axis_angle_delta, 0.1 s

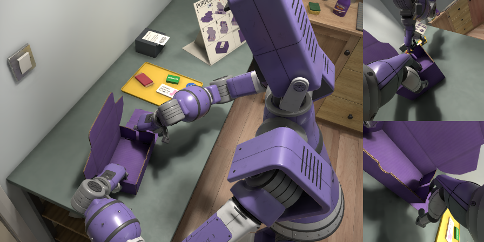R 434 -92 52, -11 -34 -93, 99 4 -14, 29, tips 16 16 107, 16 77 107, 6 44 74, -10 40 66. L 453 142 44, 3 -21 -98, -1 98 -21, 3, tips 17 -42 121, 23 -60 125, 5 -59 124, -10 -44 56. Base. Camera 154 612 994, 16 -64 -75, -94 -33 8

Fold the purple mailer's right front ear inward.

right position: -0.2 1.3 0.1; rotation: -0.15 0.22 0.96 0.2; gripper: 2.9; thumb: 0.0 0.0 0.0; index: 0.0 0.0 0.0; middle: 0.0 0.0 0.0; ring: 0.0 0.0 0.0
left position: -0.2 0.0 -1.4; rotation: 0.33 0.92 0.22 1.3; gripper: 0.0; thumb: 0.2 -2.2 -1.1; index: -0.2 1.5 -0.6; middle: 0.0 1.2 -0.6; ring: 0.0 0.0 -0.1
base: 0.0 0.0 0.0
